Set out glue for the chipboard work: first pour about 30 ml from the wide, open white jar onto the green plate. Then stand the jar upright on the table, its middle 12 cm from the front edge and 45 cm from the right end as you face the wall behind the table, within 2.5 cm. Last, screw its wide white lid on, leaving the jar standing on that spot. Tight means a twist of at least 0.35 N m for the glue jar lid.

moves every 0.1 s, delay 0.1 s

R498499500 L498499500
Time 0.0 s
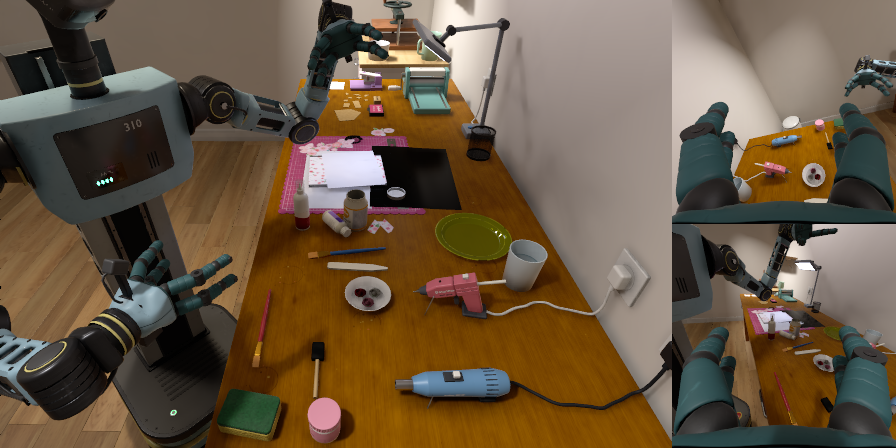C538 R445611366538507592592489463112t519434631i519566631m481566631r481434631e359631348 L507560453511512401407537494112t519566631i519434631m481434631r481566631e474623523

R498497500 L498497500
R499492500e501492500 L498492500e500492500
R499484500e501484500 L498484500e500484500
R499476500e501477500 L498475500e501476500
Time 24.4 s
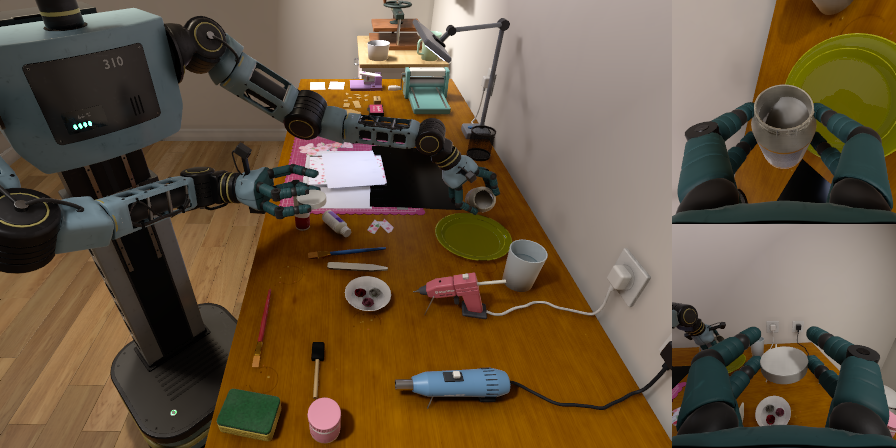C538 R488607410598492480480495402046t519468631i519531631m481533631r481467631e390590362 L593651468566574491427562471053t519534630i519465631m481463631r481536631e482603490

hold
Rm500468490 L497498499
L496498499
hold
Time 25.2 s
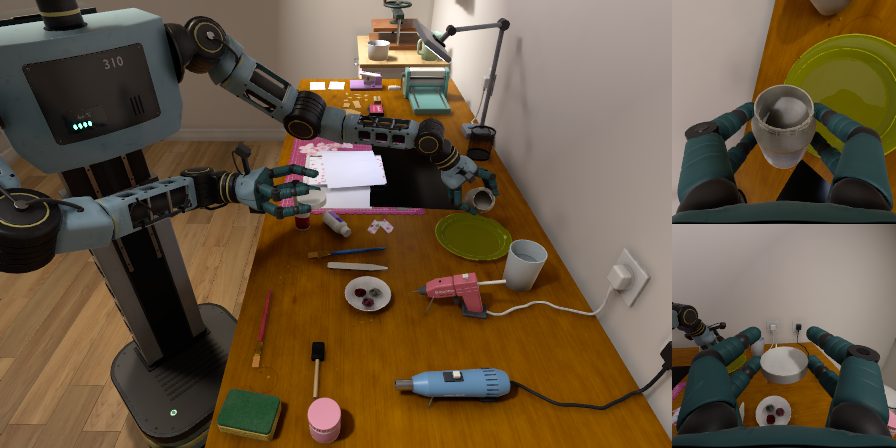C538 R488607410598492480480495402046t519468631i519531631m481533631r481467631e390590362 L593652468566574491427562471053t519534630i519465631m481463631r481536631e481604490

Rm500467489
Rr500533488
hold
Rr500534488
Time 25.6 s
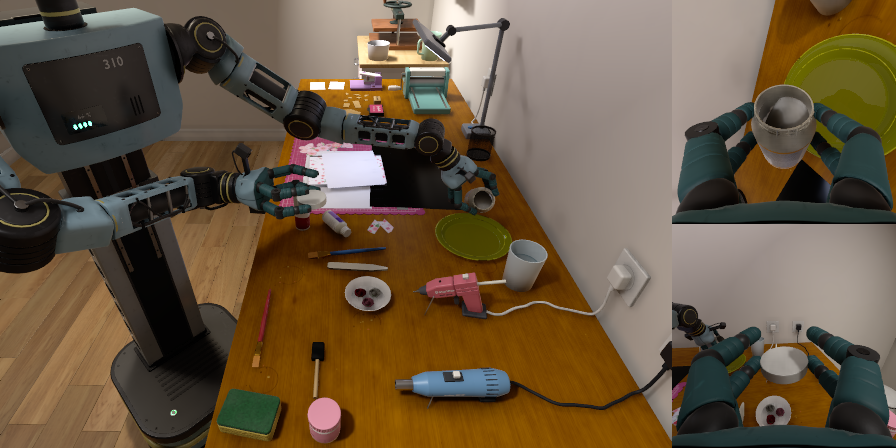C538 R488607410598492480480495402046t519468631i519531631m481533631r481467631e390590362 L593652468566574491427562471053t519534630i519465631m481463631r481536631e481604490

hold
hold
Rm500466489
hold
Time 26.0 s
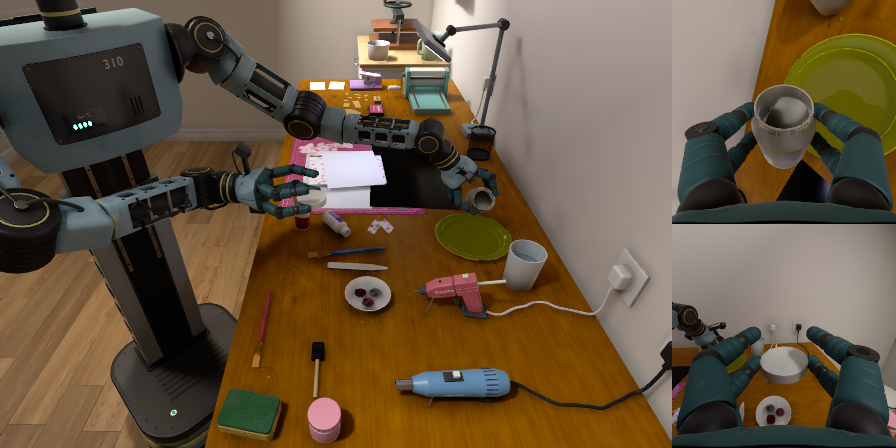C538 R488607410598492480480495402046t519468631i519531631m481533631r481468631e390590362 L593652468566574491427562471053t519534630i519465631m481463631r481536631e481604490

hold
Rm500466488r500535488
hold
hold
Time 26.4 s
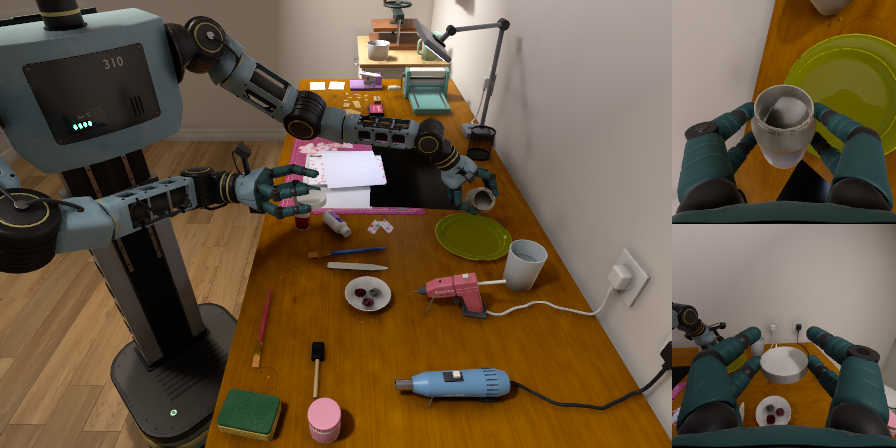C538 R488607410598492480480495402046t519468631i519531631m481533631r481468631e390590362 L593652468566574491427562471053t519534630i519465631m481463631r481536631e481604490

Rm500465488r500535487
hold
hold
hold
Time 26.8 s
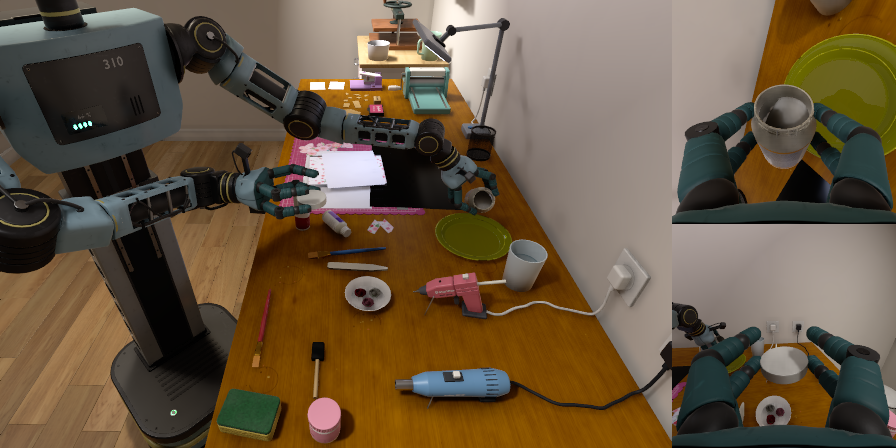C538 R488607410598492480480495402046t519468631i519531631m481533631r481468631e390590362 L593652468566574491427562471053t519534630i519465631m481463631r481536631e481604490

hold
Rr500536487
hold
Rm500464487
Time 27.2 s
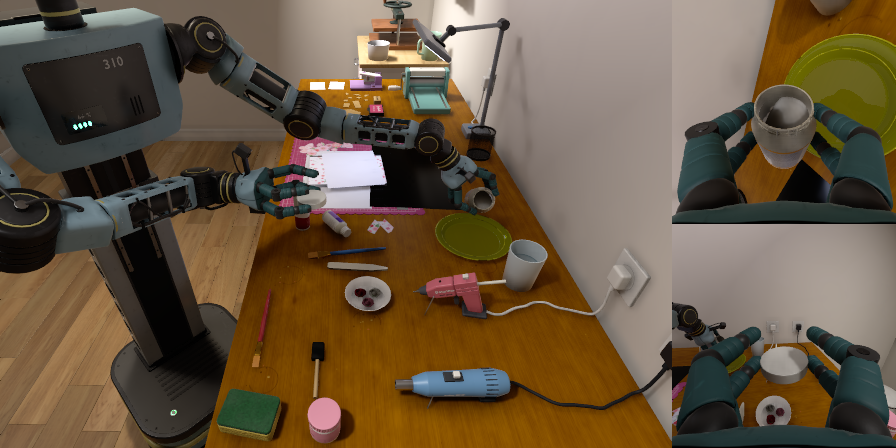C538 R488607410598492480480495402046t519468631i519531631m481533631r481468631e390590362 L593652468566574491427562471053t519534630i519465631m481463631r481536631e481604490

L498498500502500500500
L498498500506499499500
L498498499511499498500
L498498499515499497500
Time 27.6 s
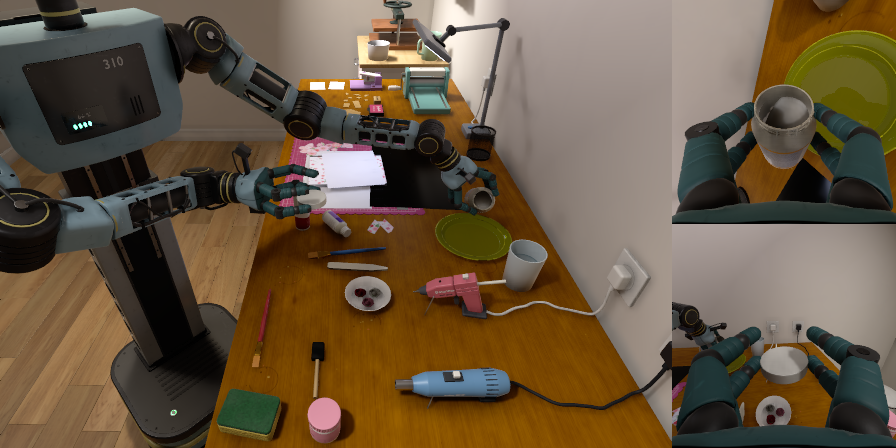C538 R488607410598492480480495402046t519468631i519531631m481532631r481468631e390590362 L593652468567574494427563473053t519534630i519465631m481463631r481536631e481604490

Rr500537486 L498498499517499497500
L498498499518499497500
Rm500463487 L498498499517499497500
L498498499515499497500
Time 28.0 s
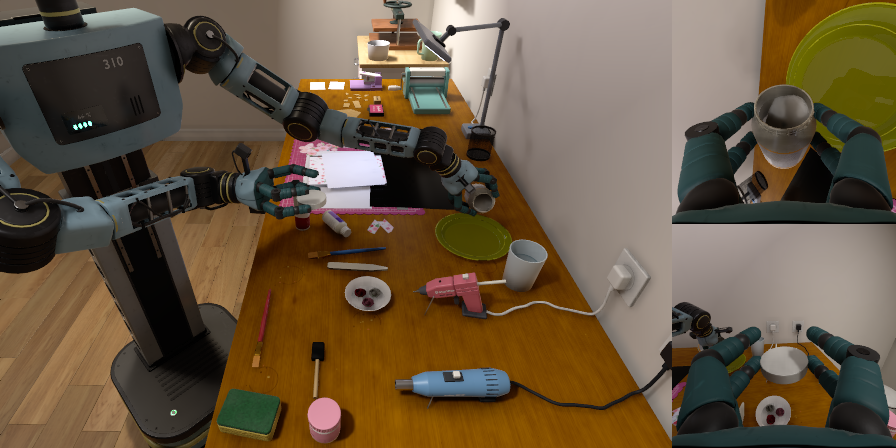C538 R488607410598492480480495402046t519468631i519531631m481533631r481468631e390590362 L593652468569572509430570485053t519534630i519465631m481463631r481536631e482603487

L497498499511500498500
Rm500463486
L497498500503500500500
hold
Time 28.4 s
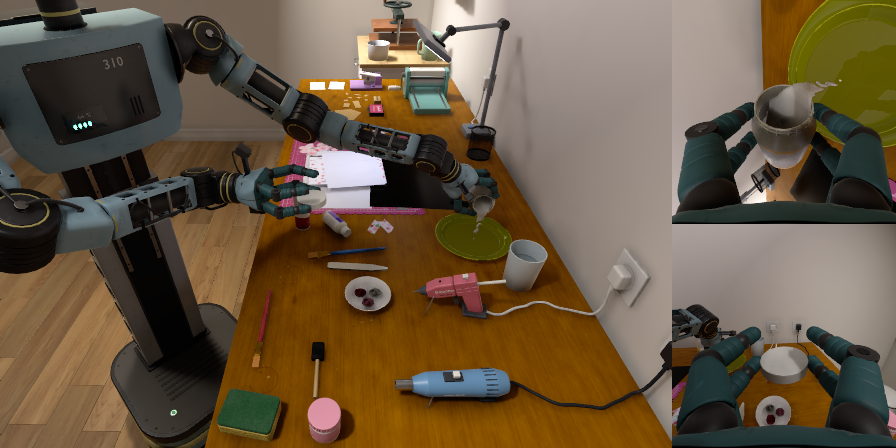C538 R488607410598492480480495402046t519468631i519531631m481532631r481468631e390590362 L593652468570569518431572494053t519534630i519465631m481463631r481536631e482603484

hold
Rm500462486r500538486
hold
hold
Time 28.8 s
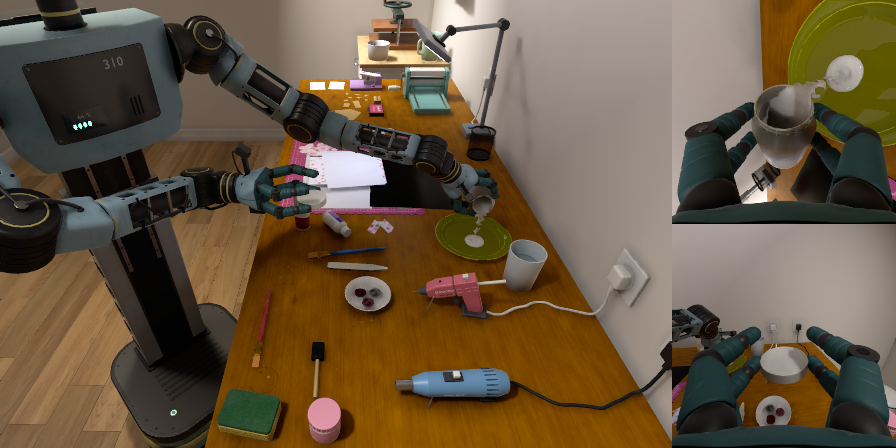C538 R488607410598492480480495402046t519468631i519531631m481532631r481468631e390590362 L593652468570569519431572494053t519534630i519465631m481463631r481536631e482603484

hold
hold
hold
hold
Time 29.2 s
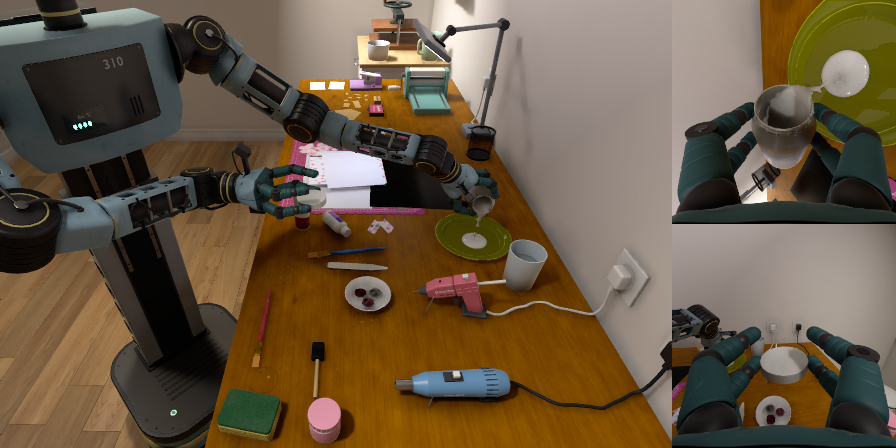C538 R488607410598492480480495402046t519468631i519531631m481532631r481468631e390590362 L593652468570569518431572494053t519534630i519465631m481463631r481536631e482603484

hold
hold
Rm500461485
Rr500539485
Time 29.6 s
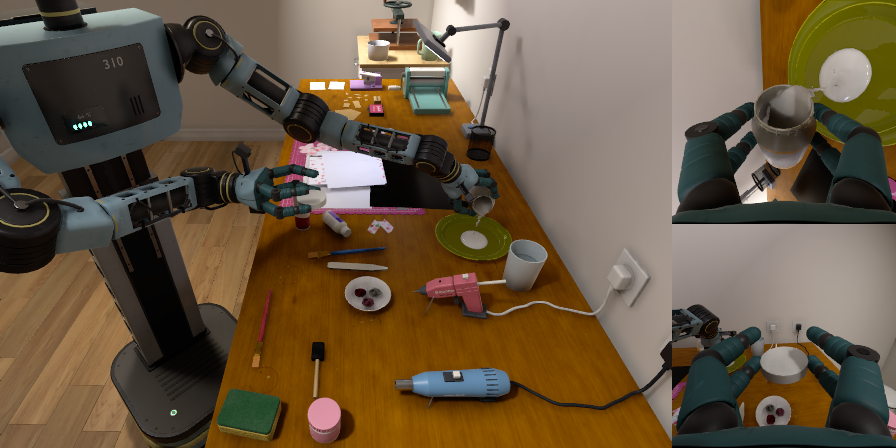C538 R488607410598492480480495402046t519468631i519531631m481532631r481468631e390590362 L593652468570569518431572494053t519534630i519465631m481463631r481536631e482603484

hold
hold
hold
hold
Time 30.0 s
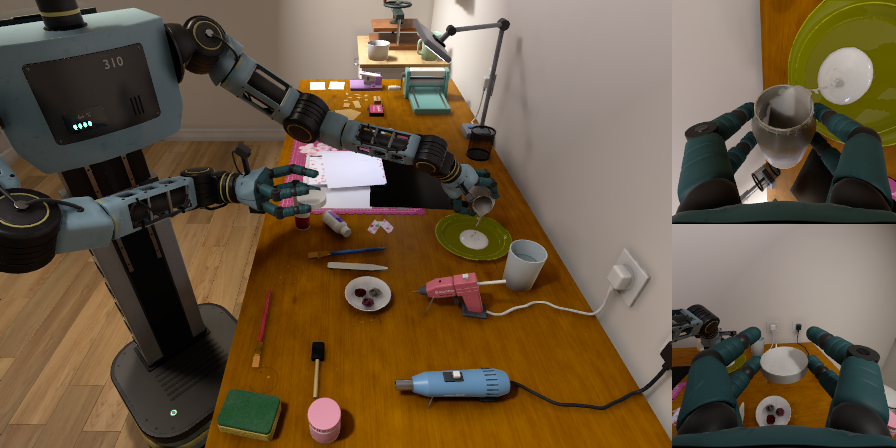C538 R488607410598492480480495402046t519468631i519531631m481532631r481468631e390590362 L593652468570569519431572494053t519534630i519465631m481463631r481536631e482603484

hold
hold
hold
hold
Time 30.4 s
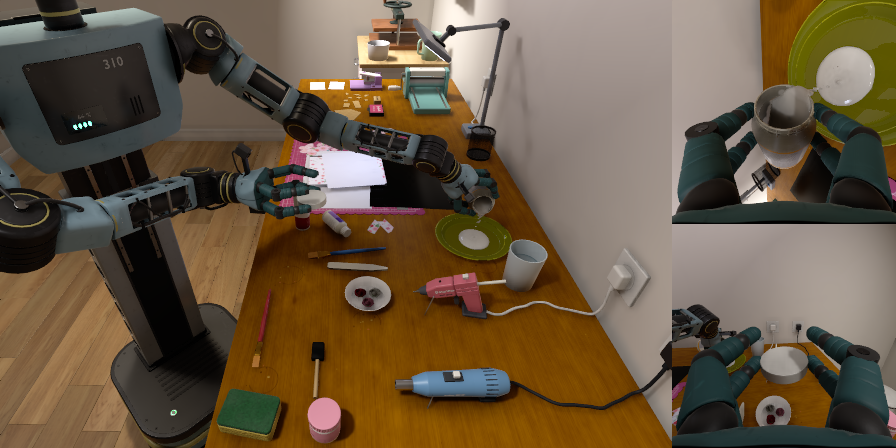C538 R488607410598492480480495402046t519468631i519531631m481532631r481468631e390590362 L593652468570569519431572494053t519534630i519465631m481463631r481536631e482603484

Rm500460485
hold
L498498501497500500500
Rr500540485 L498496501491500501500
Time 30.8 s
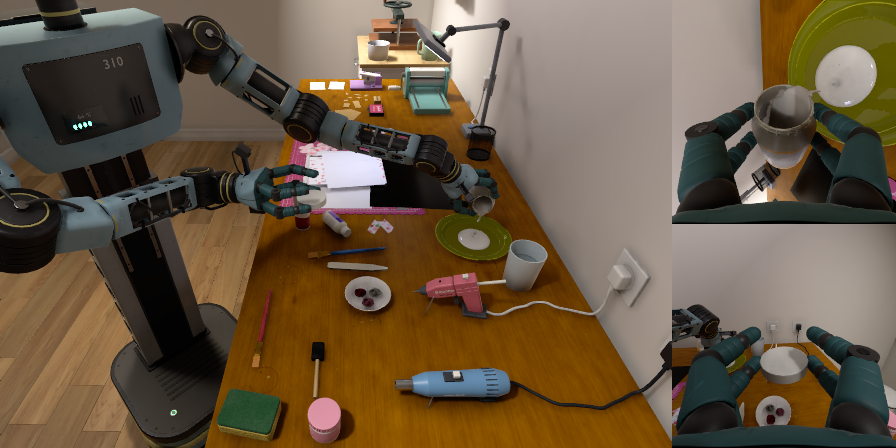C538 R488607410598492480480495402046t519468631i519531631m481532631r481468631e390590362 L593652468570569518431572494053t519534630i519465631m481463631r481536631e482603484

L498495502485500502500
L498494501482500503500
L498494501482500503500
L499494501482500503500
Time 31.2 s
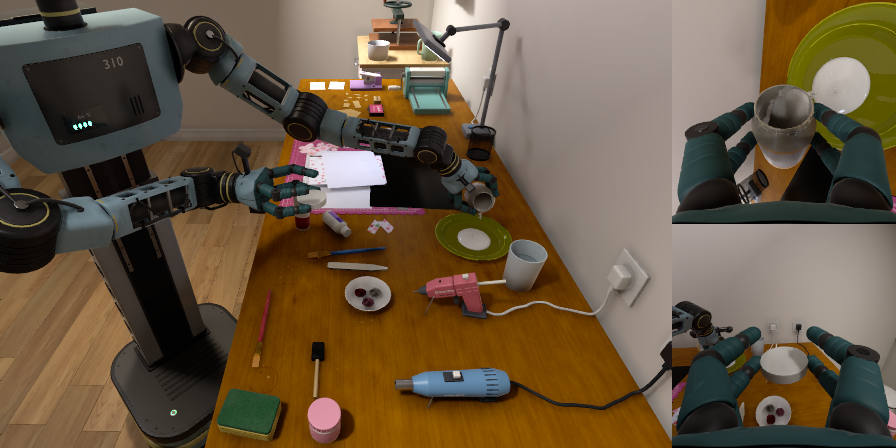C538 R488607410598492480480495402046t519468631i519531631m481532631r481468631e390590362 L593651468568573506429568482053t519534630i519465631m481463631r481536631e482603487

L499494502482500503500
L499495502482500503500
L498495502482500503500
L498495501483500503500
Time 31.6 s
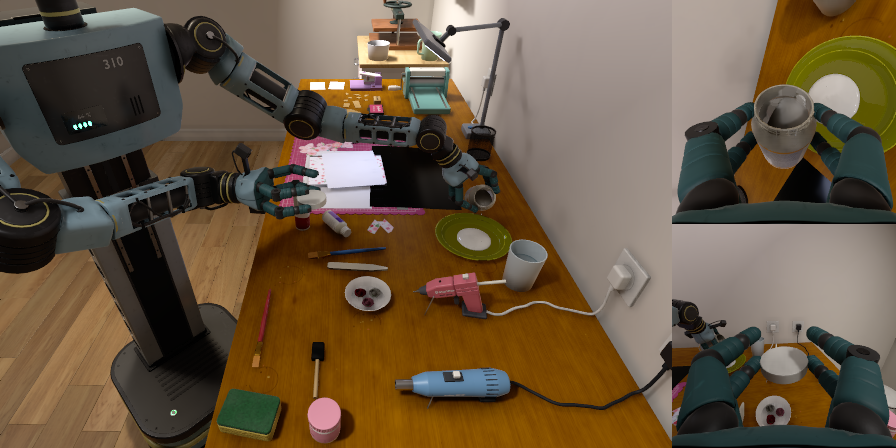C538 R488607410598492480480495402046t519468631i519531631m481532631r481468631e390590362 L593650468565575490426560468053t519534630i519465631m481463631r481536631e482603489

L498495501485500502500
L498495500489500501500
L498496501493500501500
hold
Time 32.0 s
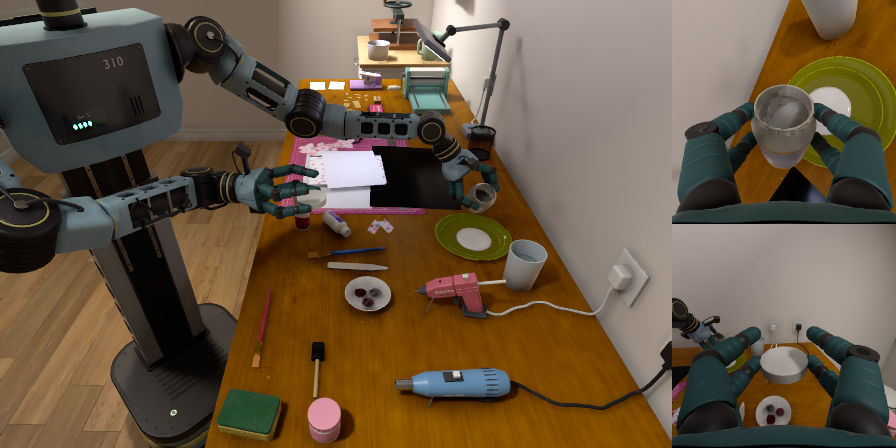C538 R488607410598492480480495402046t519468631i519531631m481532631r481468631e390590362 L593649468563574477425551458053t519534630i519465631m481463631r481536631e482603491

hold
L498498500
hold
hold
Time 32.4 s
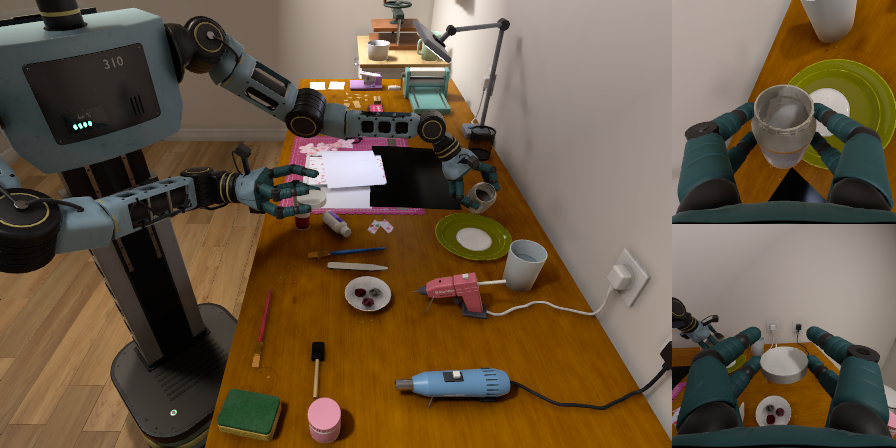C538 R488607410598492480480495402046t519468631i519531631m481532631r481468631e390590361 L593649468563574476425550457053t519534630i519465631m481463631r481536631e482603491

hold
hold
hold
hold
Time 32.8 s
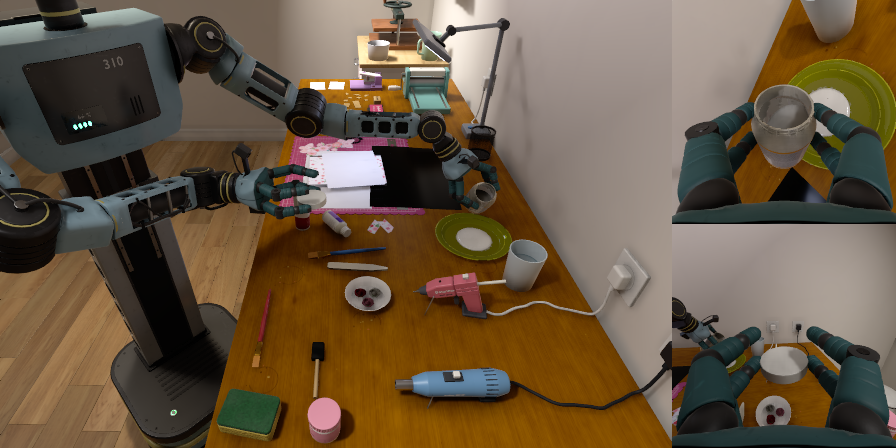C538 R488607410598492480480495402046t519468631i519531631m481532631r481468631e390590362 L593649468563574476425550457053t519534630i519465631m481463631r481536631e482603491

hold
hold
hold
hold
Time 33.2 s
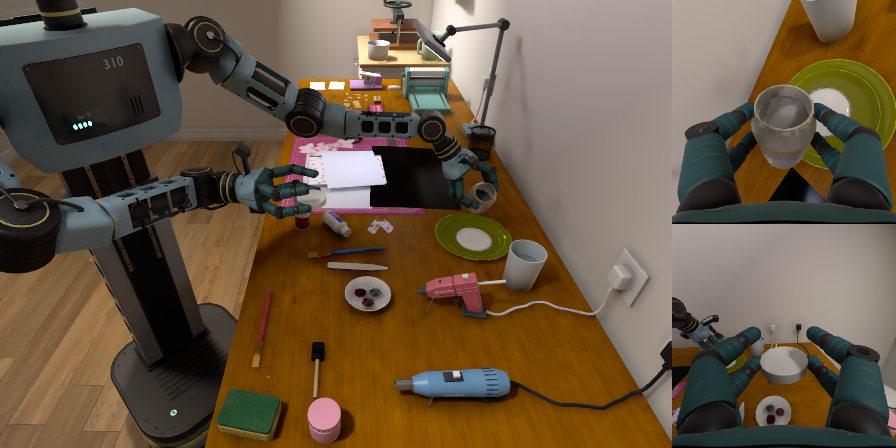C538 R488607410598492480480495402046t519468631i519531631m481532631r481468631e390590362 L593649468563574476425550457053t519534630i519465631m481463631r481536631e482603491

hold
R498499500498500500500 L495498499499502500500
R498499500495500500500 L491498498498505502500
R498499500492501500500 L484497497497509504500
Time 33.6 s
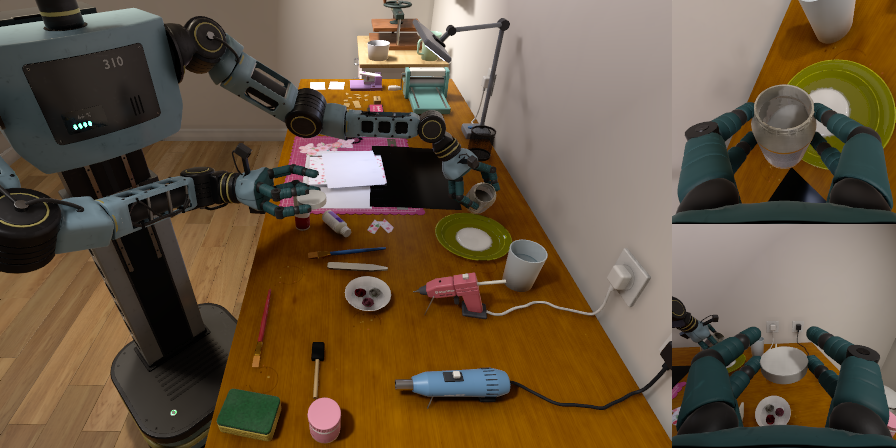C538 R488607410598492480480494402046t519468631i519531631m481532631r481468631e390590361 L592649468562574475424550458053t519534630i519465631m481463631r481536631e482603491

R498499500489501499500e505494502 L477496495496512505500
R498499500485502499500 L471496494496516506500
R497499499482502500500 L467496492495519508500
R497499499480503500500 L464496491494520509500
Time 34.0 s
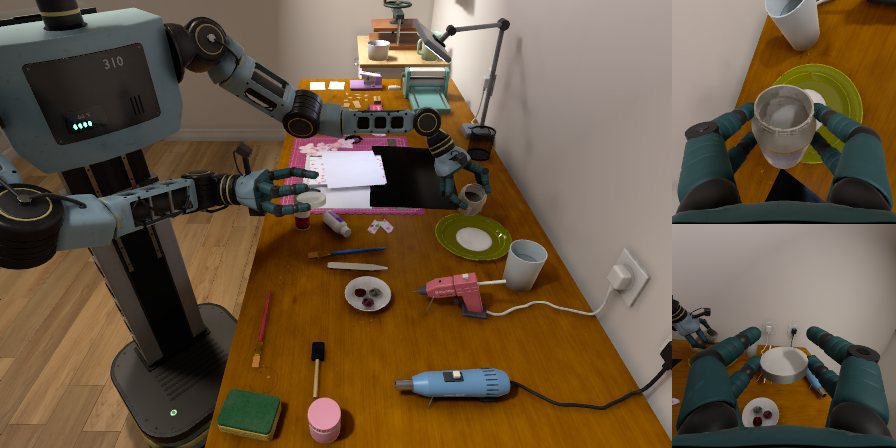C538 R488607410597488480478480404046t519468631i519531631m481532631r481468631e391589362 L585648466553576463416543468053t519534630i519465631m481463631r481536631e479605495

R497499499480503500500 L463495491494521509500
R498499499482502500500e507492503 L463495490494521509500
R498499500485502500500 L463496491494522510500
R498500500489501500500 L463497490493522510500
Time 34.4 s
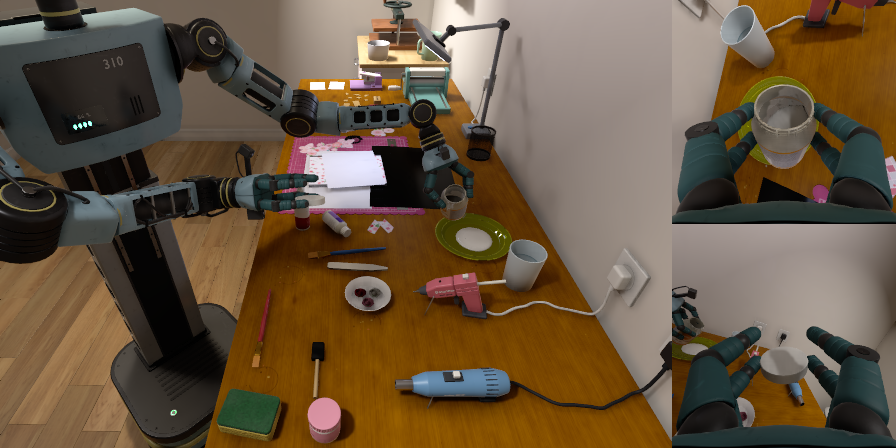C538 R487606410597484481476459412046t519468631i519531631m481532631r481468631e393586362 L572647462534578447406532487053t519534630i519465631m481463631r481536631e477606499

R498500499492501500500 L461496490493522510500
L458496489493521509500
R498499500 L454497488494521509500
L448498486494521509500
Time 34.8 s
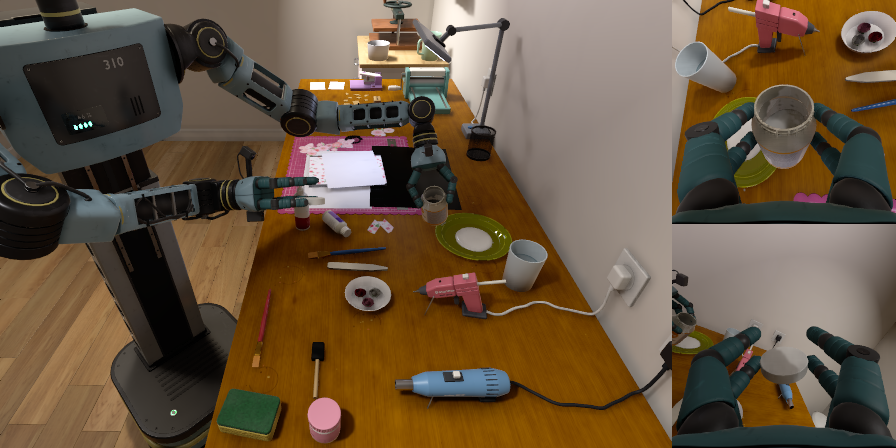C538 R487607410597483481475451417046t519468631i519531631m481532631r481468631e394585363 L559646458510576435403521509053t519534630i519465631m481463631r481536631e477606500

L444499484494522510500
L440500483494522510500
L439500482494522510500
L438500482493522510500e485511502
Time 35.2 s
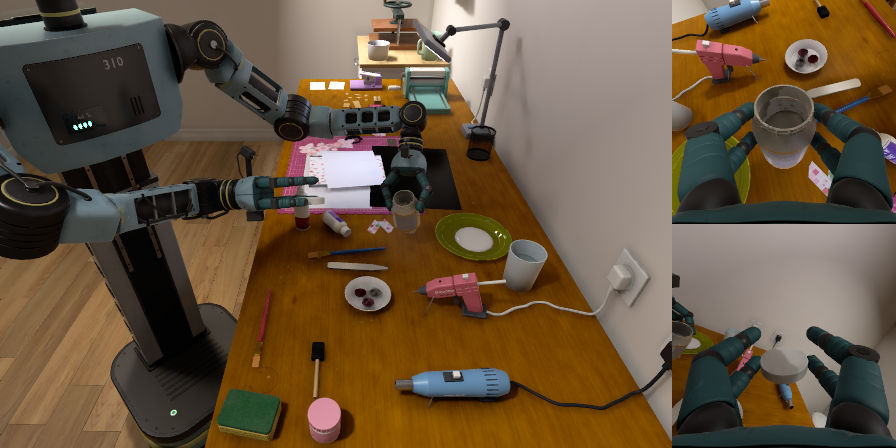C538 R487606410597483481475451417046t519468631i519531631m481532631r481468631e394585363 L540646453486571431406512532053t519534630i519465631m481463631r481536631e472610501

L439500482493522510500e487506510
L438500482493522510500e490500517
L438501483494522510500e493496521
L438501482494521510500e496493521
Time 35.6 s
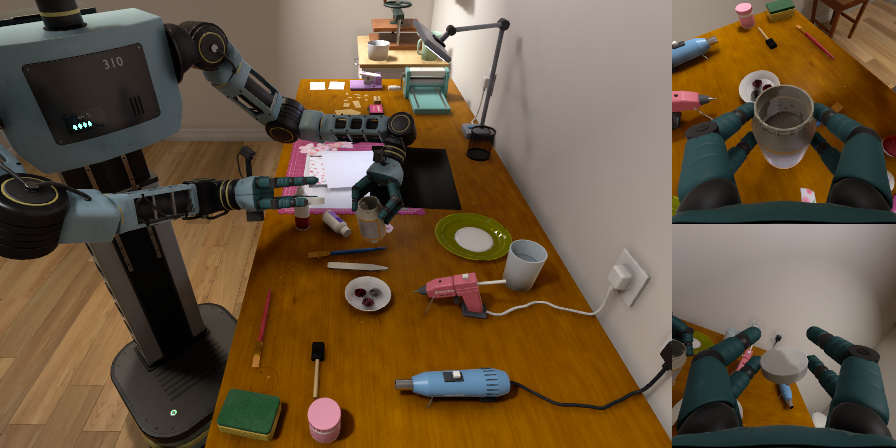C538 R487606410597483481475451417046t519468631i519531631m481532631r481468631e394585363 L519647446461563433416505554053t519534630i519465631m481463631r481536631e467613504

L438501482494521510500e497495515
L439503483494520510500e495500507
L441506483494519509500e495501504
L446513484495515507500e493504501
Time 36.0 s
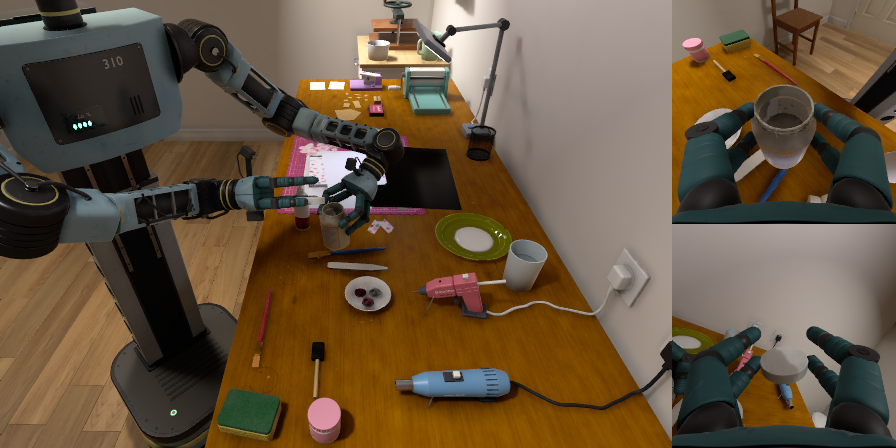C538 R487606410597483481475451417046t519468631i519531631m481532631r481468631e394585363 L498647440439553441431501572053t519534630i519465631m481463631r481536631e465612510

L451520486496511506500
L460526490
L470528492499503502500
L480526495
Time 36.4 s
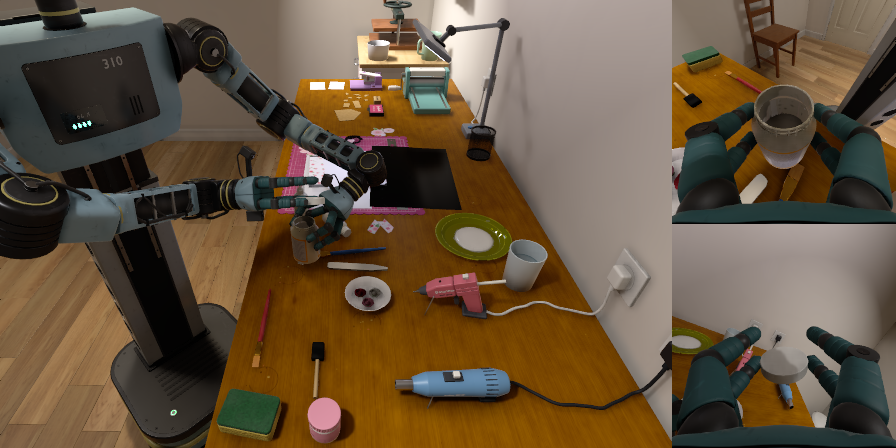C538 R487607410597483481475451417046t519468631i519531631m481532631r481468631e394585363 L482655436429547447440500580053t519534630i519465631m481463631r481536631e461614511

L488521497500501500500
L493515499i500525494m500528494r500472494
L497508500
L498503500
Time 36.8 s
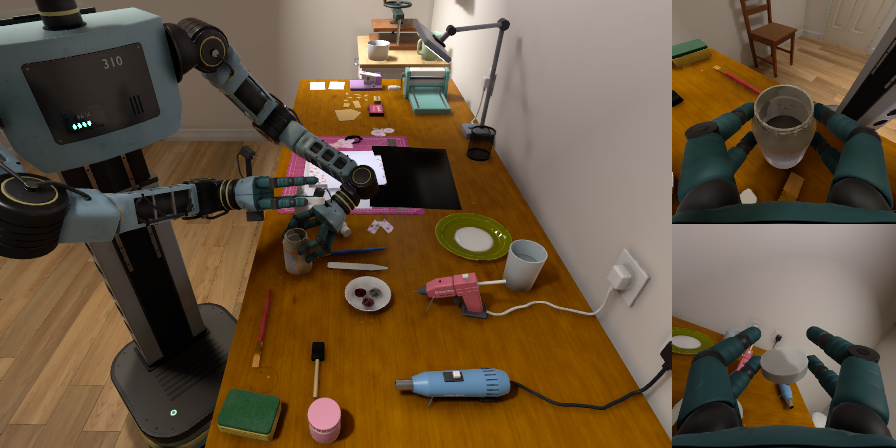C538 R487607410597483481475451417046t519468631i519531631m481532631r481468631e394585363 L478662435428546448441500581053t519534630i519465631m481463631r481536631e459617509

hold
hold
L499501500
hold
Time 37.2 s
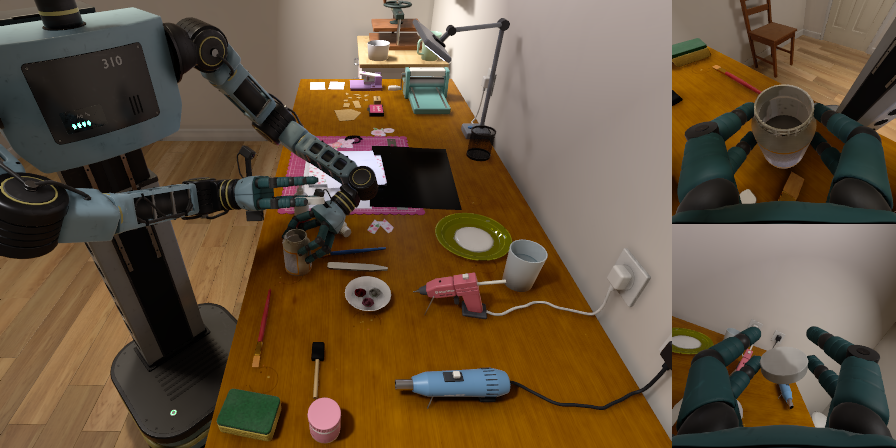C538 R487606410597483481475451417046t519468631i519531631m481532631r481468631e394585363 L478662435428546448441500581053t519534630i519465631m481463631r481536631e459617509

hold
hold
hold
hold
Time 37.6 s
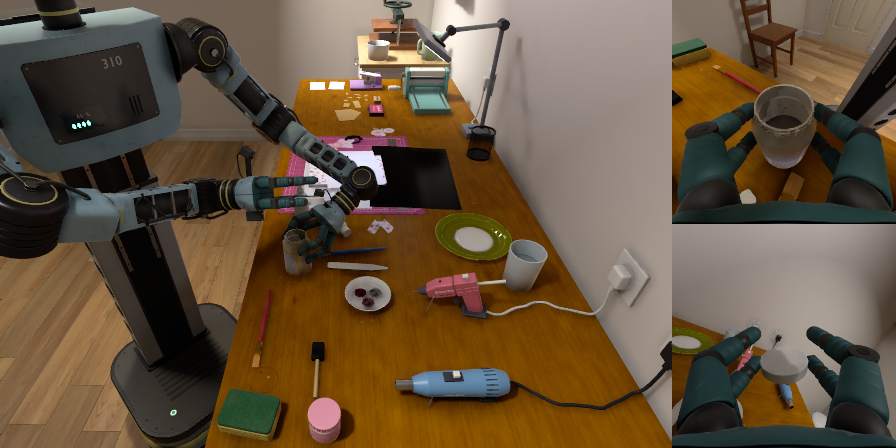C538 R487606410597483481475451417046t519468631i519531631m481532631r481468631e394585363 L478662435428546448441500581053t519534630i519465631m481463631r481536631e459617509

hold
hold
Lt500488498i500520496m500522496r500478496
Lt500496499i500507499m500508499r500492499
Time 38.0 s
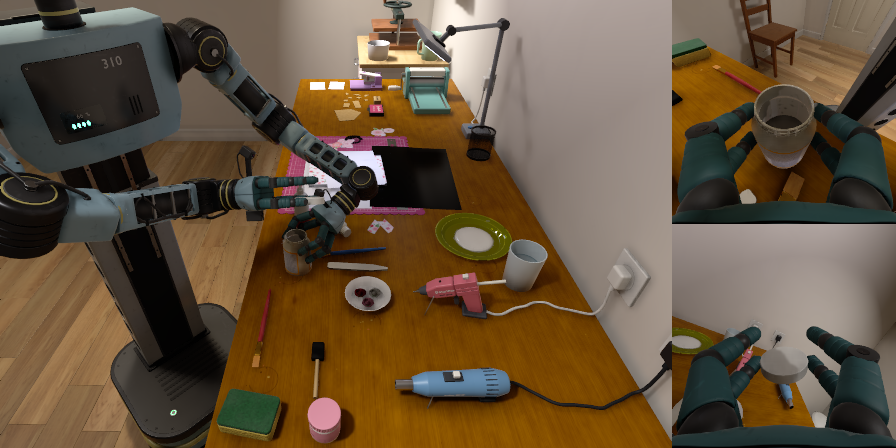C538 R487606410597483481475451417046t519468631i519531631m481532631r481468631e394585363 L478662435428546448441500581053t519534630i519465631m481463631r481536631e459617509

Lt500501500i500499500m500499500r500501500
Lt500503500i500497500m500497500r500503500
Lt500505500i500495500m500495500r500505500
Lt499511500i500490500m500490500r500510500
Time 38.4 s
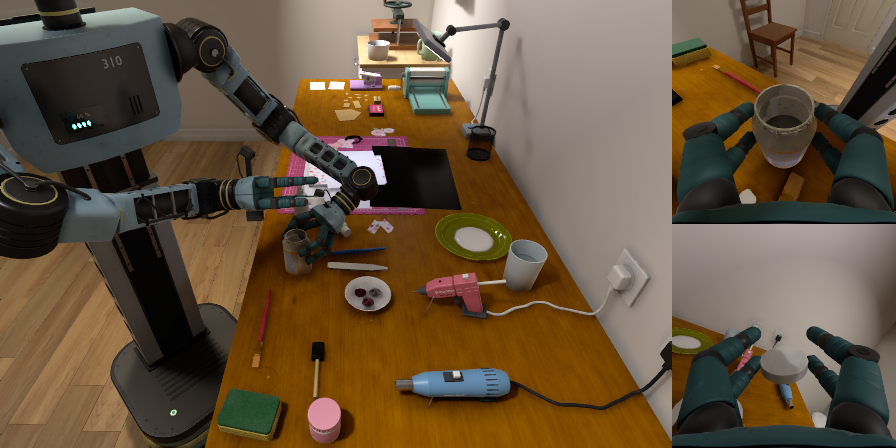C538 R487606410597483481475451417046t519468631i519531631m481532631r481468631e394585363 L478662435428546448441500581059t519537630i519462631m481461631r481539631e459617509

L498500500t499511501i500491500m500492500r500508500
Lt499507501i500494500m500496500r500504500
Lt500501501i500498500
Lt500498500
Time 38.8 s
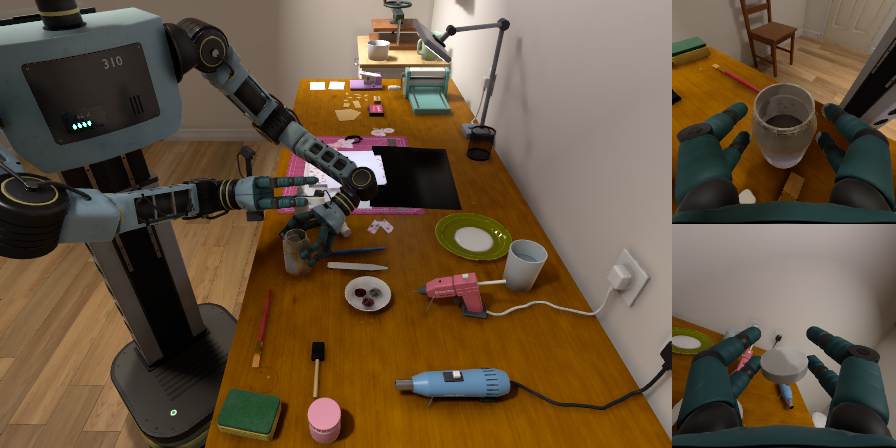C538 R487606410597483481475451417046t519468631i519531631m481532631r481468631e394585363 L478663435428546448441500581078t518548631i519454631m481454631r481546631e459617509

L499499500t500501500i500498500m500498500r500502500
L501497502
L504493504
L509487508
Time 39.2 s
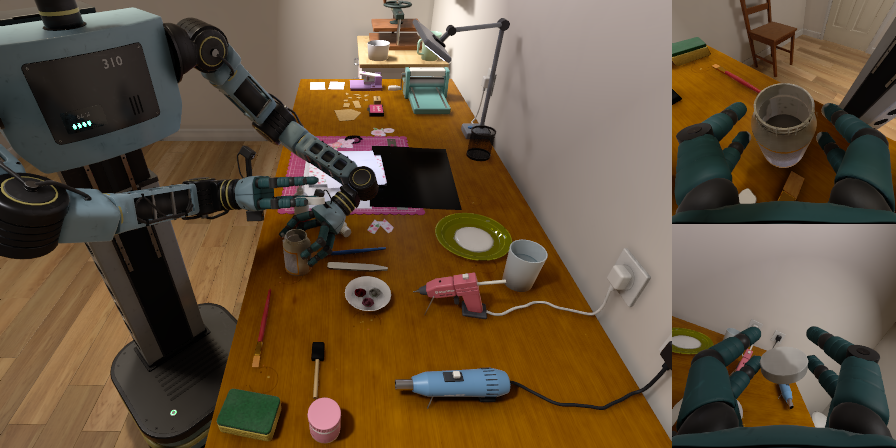C538 R487606410597483481475451417046t519468631i519531631m481532631r481468631e394585363 L478662435428547448441500581079t518548631i519453631m481453631r481547631e459617509

L513481511t500495500i500504500m500505500r500496500
L517472513501498499500m500505500
L518463514502496498500
L516454514503494496500t500494500i500510500m500509500r500490500
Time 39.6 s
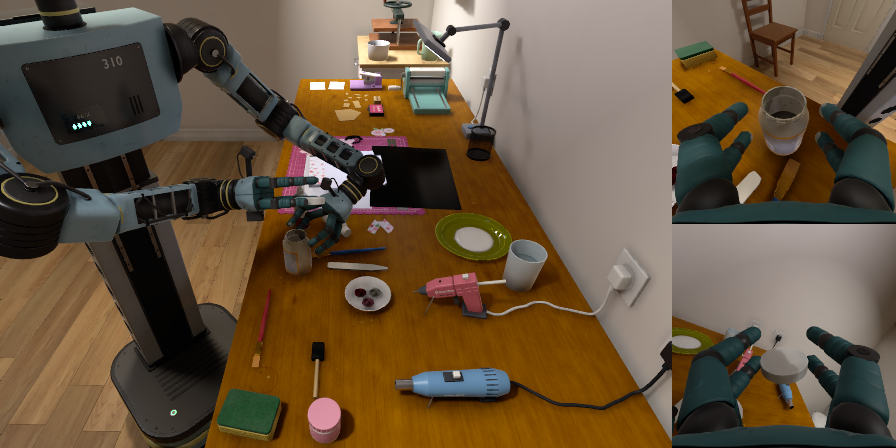C538 R487607410597483481475451417046t519468631i519531631m481532631r481468631e394585363 L483655439429547447440500580073t518544631i519455631m481456631r481545631e461615511

L513447513504492495500t500499500i500501500m500501500r500499500
L510441510505490494500
L508438507505488493500
L505438502506487493500
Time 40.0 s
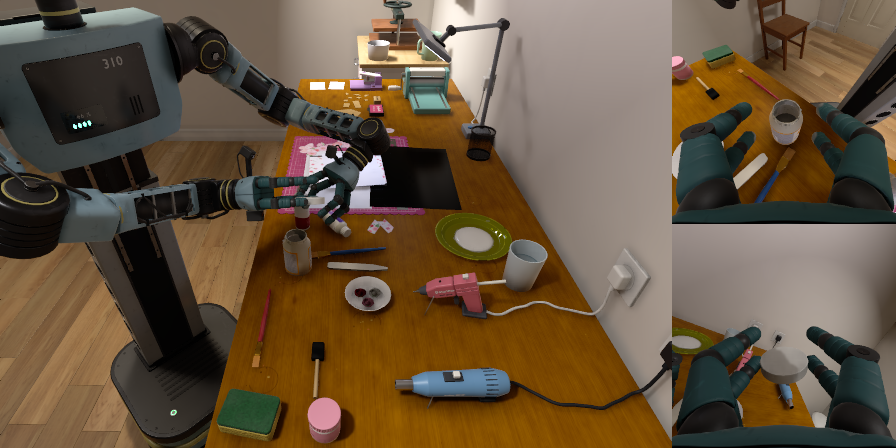C538 R487606410597482481475451417046t519468631i519531631m481532631r481468631e394585363 L489637443438555443432500574068t518542631i519458631m481458631r481542631e461609519

L502441497507486492500
L499444490508484492500
L497447485508483491500
L496449481508482490500
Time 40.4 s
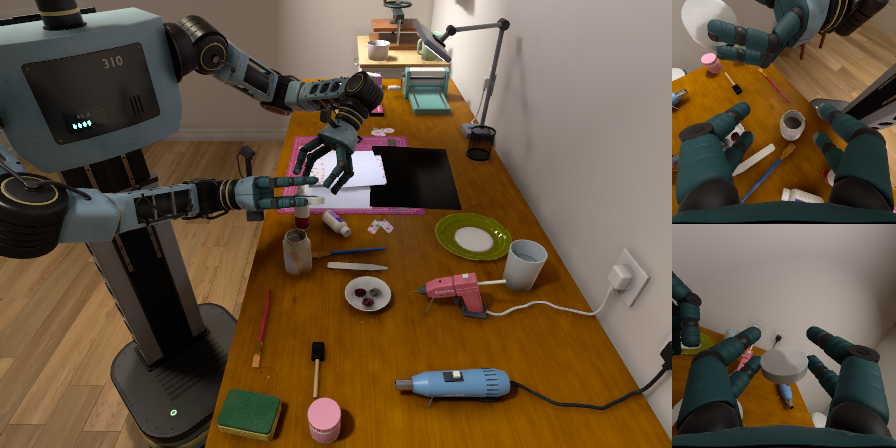C538 R487606410597482481475451417046t519468631i519531631m481532631r481468631e394585363 L490617442455566440421501561069t518542631i519457631m481458631r481543631e462604525

L495450479508482490500
L494451478508482490500
L494454477508482490500t500497500i500504500m500503500r500496500
L493463472508483490500t500494500i500510500m500510500r500490500
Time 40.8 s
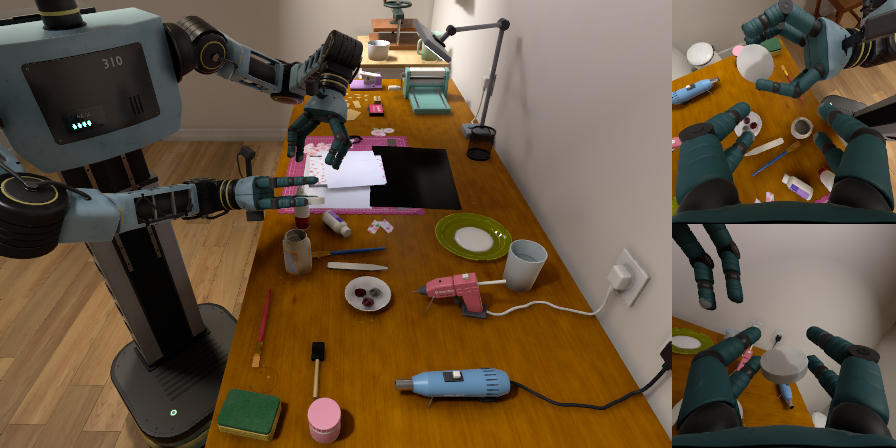C538 R487606410597482481475451417046t519468631i519531631m481532631r481468631e394585363 L490601434477577440410506543069t518542631i519457631m481458631r481543631e468597526

L493474467507484490500t500497500i500504500m500503500r500496500
L494487467506485491500t500491499i500513499m500513499r500487499e528414501
L497497470505486492500t500501500i500498500m500498500r500502500e516387502
L496504474504490495500e507392493
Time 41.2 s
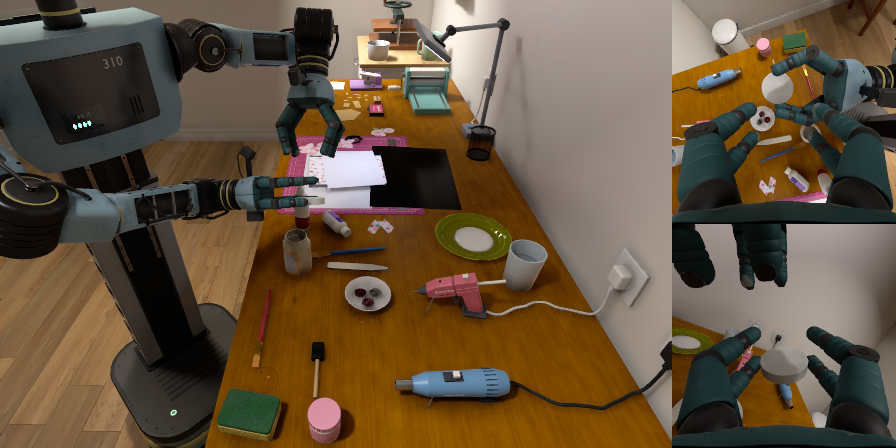C538 R487607410597483481475451417046t519468631i519531631m481532631r481468631e394585363 L489593423498584445404514526054t518536631i519466631m481466631r481534631e480575525

L494507477502494497500e503419483
L494506484
L497503492499499499500
hold
